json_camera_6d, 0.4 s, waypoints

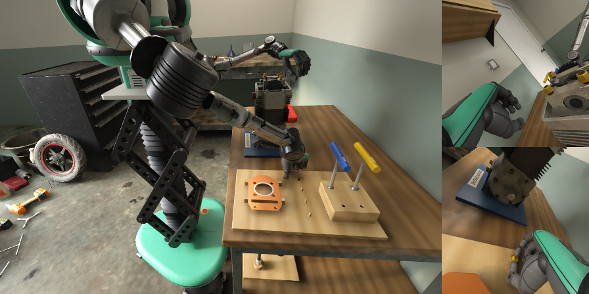R 236 96 730, 8 84 54, 48 -51 72, 3, tips 18 33 107, 18 59 109, 7 43 68, -10 41 61, -22 40 55. L 313 -292 849, 32 95 -4, -32 15 94, 16, tips 15 -31 124, 21 -62 125, 4 -62 125, -12 -63 122, -28 -65 109. Base. Camera 1242, -6 -86 -51
{"right": {"position": [0.236, 0.096, 0.730], "rotation": [-0.875, -0.200, 0.441, 0.477, -0.511, 0.715], "gripper": 0.003, "thumb": [0.018, 0.033, 0.107], "index": [0.018, 0.059, 0.109], "middle": [0.007, 0.043, 0.068], "ring": [-0.010, 0.041, 0.061], "little": [-0.022, 0.040, 0.055]}, "left": {"position": [0.313, -0.292, 0.849], "rotation": [-0.892, 0.287, -0.348, -0.318, 0.148, 0.936], "gripper": 0.016, "thumb": [0.015, -0.031, 0.124], "index": [0.021, -0.062, 0.125], "middle": [0.004, -0.062, 0.125], "ring": [-0.012, -0.063, 0.122], "little": [-0.028, -0.065, 0.109]}, "base": [0.000, 0.000, 0.000]}

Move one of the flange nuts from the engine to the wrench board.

{"right": {"position": [0.236, 0.094, 0.728], "rotation": [-0.877, -0.198, 0.438, 0.474, -0.511, 0.717], "gripper": 0.007, "thumb": [0.018, 0.030, 0.108], "index": [0.018, 0.062, 0.109], "middle": [0.007, 0.043, 0.067], "ring": [-0.010, 0.041, 0.060], "little": [-0.021, 0.040, 0.054]}, "left": {"position": [0.313, -0.292, 0.849], "rotation": [-0.892, 0.287, -0.348, -0.318, 0.148, 0.937], "gripper": 0.016, "thumb": [0.015, -0.031, 0.124], "index": [0.021, -0.062, 0.125], "middle": [0.004, -0.062, 0.125], "ring": [-0.012, -0.062, 0.122], "little": [-0.028, -0.064, 0.109]}, "base": [0.000, 0.000, 0.000]}
